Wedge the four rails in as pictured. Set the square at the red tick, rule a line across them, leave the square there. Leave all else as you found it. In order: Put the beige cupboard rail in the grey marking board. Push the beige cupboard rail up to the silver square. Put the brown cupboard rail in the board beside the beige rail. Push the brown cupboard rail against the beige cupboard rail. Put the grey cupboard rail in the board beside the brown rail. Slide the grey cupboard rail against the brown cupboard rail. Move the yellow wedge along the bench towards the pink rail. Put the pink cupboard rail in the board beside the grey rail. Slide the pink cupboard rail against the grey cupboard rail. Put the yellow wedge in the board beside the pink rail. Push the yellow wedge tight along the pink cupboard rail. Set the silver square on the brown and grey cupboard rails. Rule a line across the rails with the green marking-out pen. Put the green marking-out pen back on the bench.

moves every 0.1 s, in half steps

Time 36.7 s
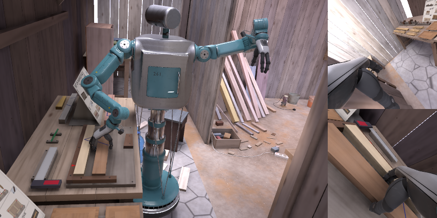C524 R440688530506599512401507487066t515507625i521589626m504588625e415622580 L630573566500600500487500599096t515512623i521394624m504394625e643558653

R506490505490500527500i500497500
R506490505487500530500m501500500
R509490504487500530500m500497500e526500485
R509490504487500530500e526480469
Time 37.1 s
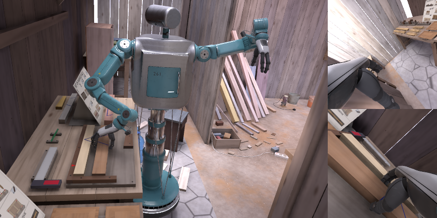C524 R441686530484599502402485487064t515508625i521586626m505588625e420623578 L630573566500600500487500599096t515512623i521394624m504394625e643557653

R506492505488498529500m499497500e525460454
R496494502492498524500e519460462
R487494498495500516500e510474477
R478496496497500508500e496486492
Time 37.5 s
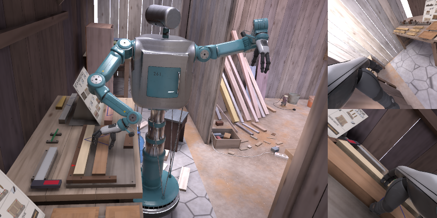C524 R439684530469595496406469488065t515506624i521586626m504586625e424616571 L630573566500600500487500599096t515512623i521394624m504394625e643557653

R472500497
R469500494t500503500
R469500494
R469500494t501505500
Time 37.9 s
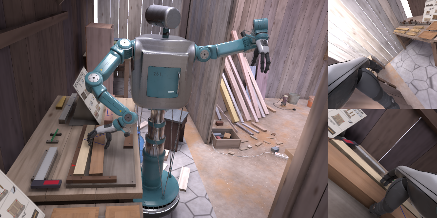C524 R433684529469595495406469487066t514505624i521586626m504586625e420615572 L630573566500600500487500599096t515512623i521394624m504394625e643557653

R472502494500500497500t502506500
R478504496502500491500t502507500
R487504498504500485500
R491504498502502487500t501508500
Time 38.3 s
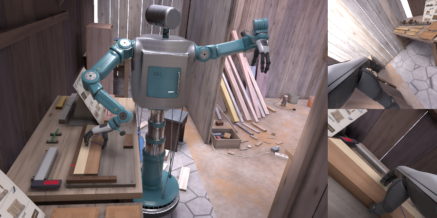C524 R430684528476597497404475487066t515505624i521586626m504585625e416613573 L631573567500600500487500599096t515512623i521394624m504394625e643557653

R493506500500500490500t501509500
R494506501500500493500
Rt501510500m501500501
R496508499
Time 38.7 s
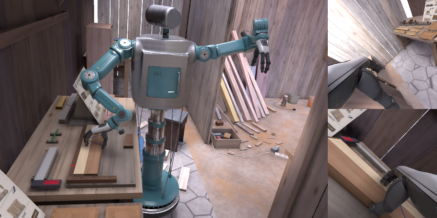C524 R430684528478598497403478487066t515505624i521586626m504586624e414613574 L631573567500600500487500599096t515512623i521394624m504394625e643558653

Rt501511500
R496508499501500498500
R496506499500500500500t501512501
R497504500499500504500m501499502
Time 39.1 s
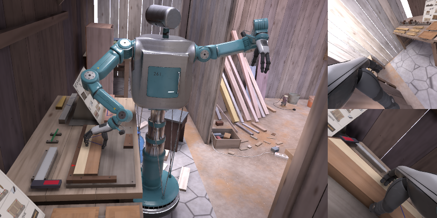C524 R431684528477597497403477487065t515506624i521586626m504586625e415613574 L631573567500600500487500599096t515512623i521394624m504394625e643558653

R500496500499500504500t501513500
R502486501499500504500
R499472504500496500500m500499500
R491460508503492492500m499500499e468470506
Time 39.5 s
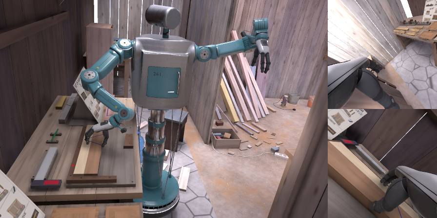C524 R431680529476597496404476485058t516513625i521586626m505585626e415612573 L630573566500600500487500599096t515512623i521394624m504394625e643557653

R469456514508486483500
R453460519512476474500t499502500i500498500m499496499
R431468528517466470500t499496500i500496500
R414474535523458470500t499495500i500495500
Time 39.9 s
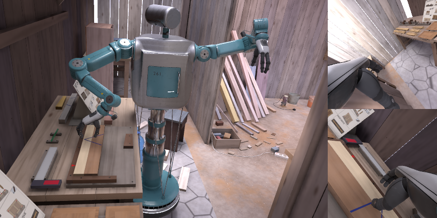C524 R420672534494600504407496465051t516516624i521583626m504582625e397601583 L630573566500600500487500599096t515512623i521394624m504394625e643557653

R405478539526454472500
R403482539526450475500
R403484539527448478500
R405484539527446480500t500499500
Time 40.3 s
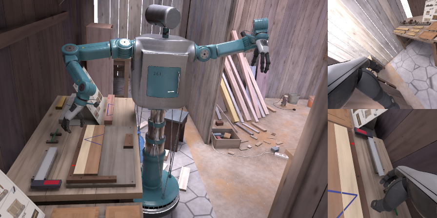C524 R400668544507597524427522435052t515514624i521581626m504581625e381587604 L630573566500600500487500599096t515512623i521394624m504394625e643558653

R414484541525446484500
R423484542520444487500
R432484547516442489500
R438482549510442490500
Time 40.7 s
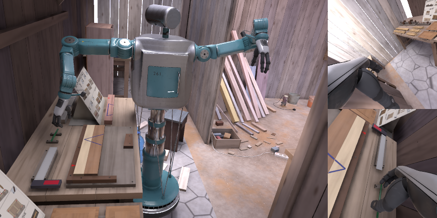C524 R384665554502592540462537415053t515513624i521581626m504581625e377579617 L630573566500600500487500599096t515512623i521394624m504394625e643557653

R443482549510442490500
R445484549509442492500e495482549
R448484549509442492500
R449484551510440493500
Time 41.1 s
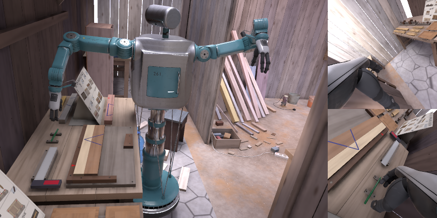C524 R371661564490589544502544410053t515513624i521581626m504581625e376575628 L630573566500600500487500599096t515512623i521394624m504394625e643558653

R449486557511440496500
R455490563508442496500
R462496577504444495500
R470500590499444494500
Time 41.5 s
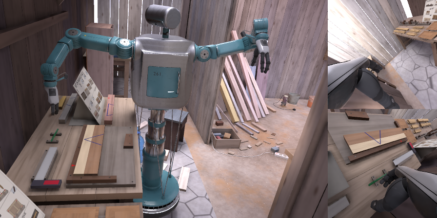C524 R362659579475588540540547421053t515513624i521581626m504581625e376571636 L630573566500600500487500599096t515512623i521394624m504394625e643557653

R480508606494444491500e512488574
R488516616492444487500e517496583
R490520623494446485500e521504581
R490520626494446485500
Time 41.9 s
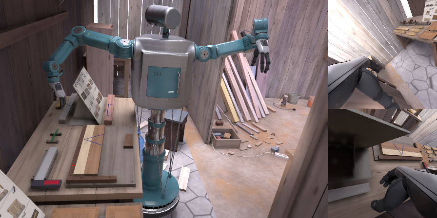C524 R358662604471593524572538442053t515513624i521581626m504581625e380569653 L630573566500600500487500599096t515512623i521394624m504394625e643558653

R489520624495444484500
R489520624496444482500
R489520624499444482500
R488520622500446483500
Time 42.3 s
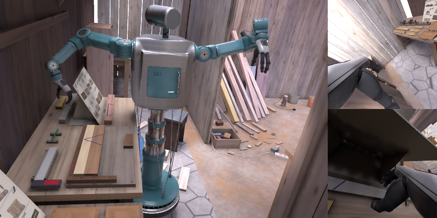C524 R356667630476597509594525476053t515513624i521581626m504581625e385573666 L630573566500600500487500599096t515512623i521394624m504394625e643558653

R489524617502448484500
R489528607504452485500
R490534590504460488500
R491540571505470494500
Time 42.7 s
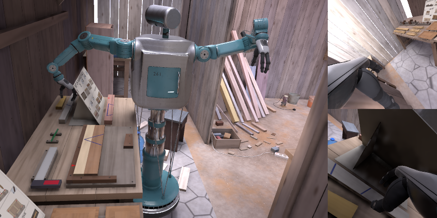C524 R355674651484599504599515507053t515513624i521581626m504581625e386578669 L630573566500600500487500599096t515512623i521394624m504394625e643558653

R493542545505482496500
R495538526504492498500
R498528513
R498518506
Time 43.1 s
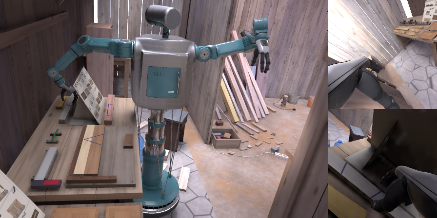C524 R354681657486599505598513513053t515513624i521581626m504581625e386584667 L630573566500600500487500599096t515512623i521394624m504394625e643558653

Re504512505
R499502502
hold
hold
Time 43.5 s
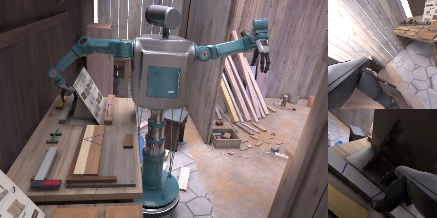C524 R354682657486599505598514513053t515513624i521581626m504581625e386586668 L630573566500600500487500599096t515512623i521394624m504394625e643557653

R501506498
R501514498
R498524499
R500532500e506540499
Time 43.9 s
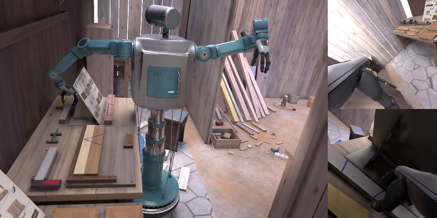C524 R354685657485599505598514513053t515513624i521581626m504581625e386588667 L630573566500600500487500599096t515512623i521394624m504394625e643557653

R500536500e513546502
R500534500t500503500i500497500m500497500e513542500
R500524500t500508500i500492500m500492500e508534499
R500516500t500512500i500488500m500488500e507522500
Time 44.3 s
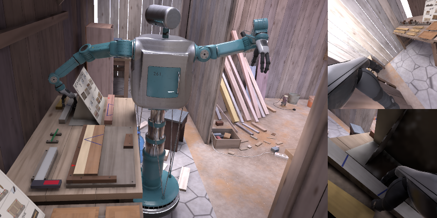C524 R354692657486599505598514513044t515517624i521576626m504576625e388598667 L630573566500600500487500599096t515512623i521394624m504394625e643558653

Rt500511500i500487500m500488500
Rt500509500i500499500m500498500
Rt501507499i500495499m500499499
Rt502521494i499487496m501495497
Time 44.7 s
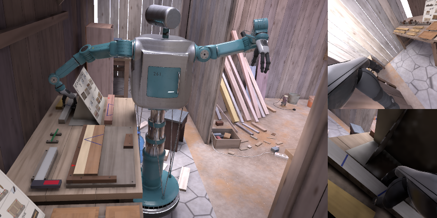C524 R354692657485599505598514513035t515522625i521572626m504572625e388599667 L630573566500600500487500599096t515512623i521394624m504394625e643557653

R500502500t503532488i499477493m501489496
Rt503532488i499477492
Rt503535487i499475492m500486496
R500494500
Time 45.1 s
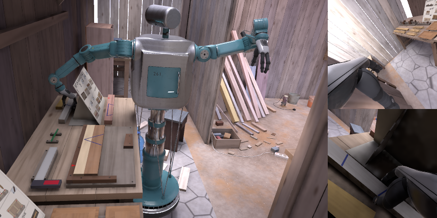C524 R354692657486599505598514513032t515523624i521570625m504571625e388599667 L630573566500600500487500599096t515512623i521394624m504394625e643557653

R500484500
R498468499
R498454499
R498442486
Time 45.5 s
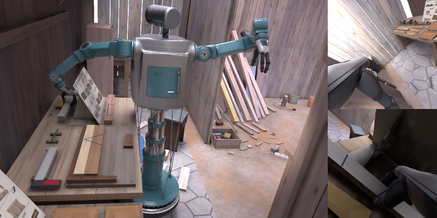C524 R354685657485599506598514513032t515523624i521570625m504571625e388594669 L630573566500600500487500599096t515512623i521394624m504394625e643557653

R500436470
R503438447500498500500
R507442428
R510450407498498499500
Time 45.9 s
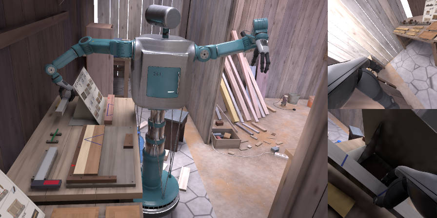C524 R354672644485599505598514514032t515523624i521570625m504571625e387586669 L630573566500600500487500599096t515512623i521394624m504394625e643557653

R511456396
R512458388500498500500
R511458386500498500500
R513458387500498500500
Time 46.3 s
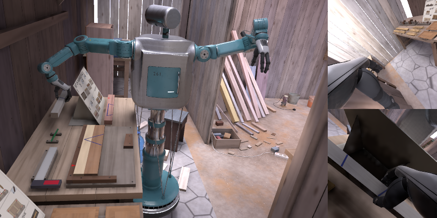C524 R357663620485599505598514515032t515523624i521570625m504571625e382583660 L630573566500600500487500599096t515512623i521394624m504394625e643557653

R516458386
R517464388500498500500
R523470387
R532480388497498500500
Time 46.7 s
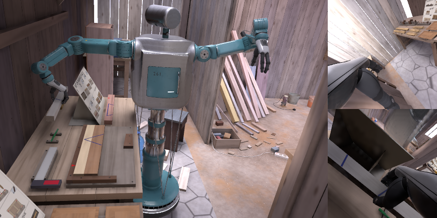C524 R362656595485599505598514516032t515523624i521570625m504571625e377582644 L630573566500600500487500599096t515512623i521394624m504394625e643557653

R539488389497496500500
R545496391
R549500392500498500500
R552502391
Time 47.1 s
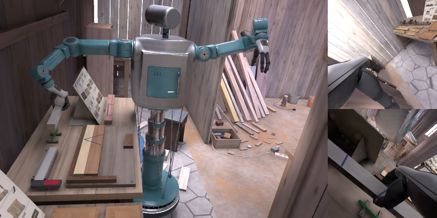C524 R371656572485599505597514518032t515523624i521570625m504571625e376581626 L630573566500600500487500599096t515512623i521394624m504394625e643557653

R552504391500498500500
R552504391
R554504393
R559504402497498500500e534496405
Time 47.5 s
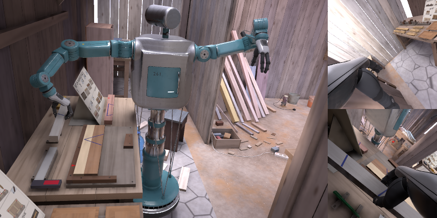C524 R383658548485599505597514519032t515523624i521570625m504571625e381581604 L630573566500600500487500599096t515512623i521394624m504394625e643557653

R566506412
R576508429
R589514449500502500500
R602518471500504500500
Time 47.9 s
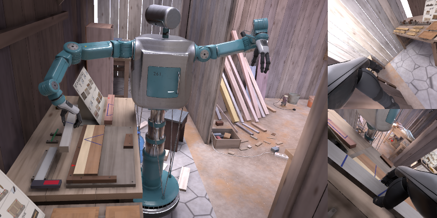C524 R401660535485599505597514519032t515523624i521570625m504571625e388582589 L630573566500600500487500599096t515512623i521394624m504394625e643557653

R612520484498504499500e513498480
R616520492498504499500e515496476
R616520495500506500500e518500476
R612524497e522504474
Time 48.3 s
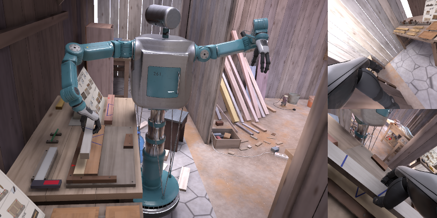C524 R426666533485599505598514515032t515523624i521570625m504571625e392582584 L630573566500600500487500599096t515512623i521394624m504394625e643557653

R606526500498504499500e526506469
R592530501498504499500e527508470
R576534502t505535487e529514472
R554534501e525516476
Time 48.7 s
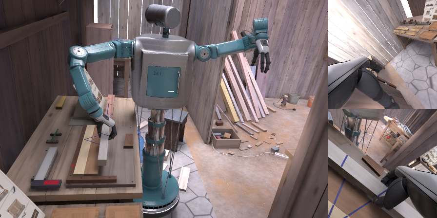C524 R444673533485599505598514513032t515523624i521570625m504571625e398584577 L630573566500600500487500599096t515512623i521394624m504394625e643557653

R534530501e518516483
R519520502e510512490
R510512503e506506495
hold
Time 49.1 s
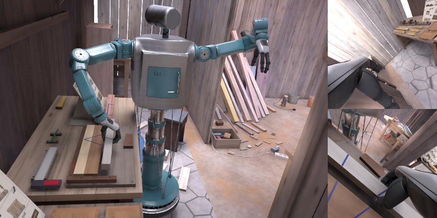C524 R448677534485599505598514513032t516523624i521570625m504570625e401586574 L630573566500600500487500599096t515512623i521394624m504394625e643557653

hold
hold
hold
R501506498
R503516500
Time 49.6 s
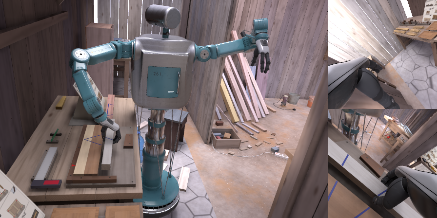C524 R448678533485599505598514513032t516523624i521570625m504570625e402587574 L630573566500600500487500599096t515512623i521394624m504394625e643557653

R503528500
R501534498500498500500
R501534498
R502528497
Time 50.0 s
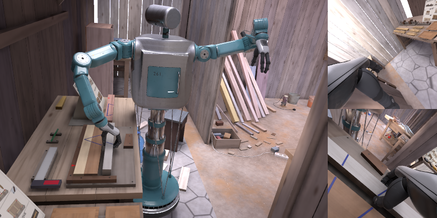C524 R449685533485599505598514514032t516523624i521570625m504570625e404592573 L630573566500600500487500599096t515512623i521394624m504394625e643557653

R502518491
R501510488
R501502488
R502502491t502527491i499481494m501491497
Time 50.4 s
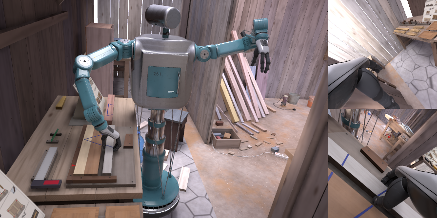C524 R449688531485599505598514514032t516523624i521570625m504570625e406594571 L630573566500600500487500599096t515512623i521394624m504394625e643557653

Rt500510498i500494499m500497499
Rt500499500i500501500m500501500
Ri500501500m499501500
R500502497t499499500i500502500m500502500
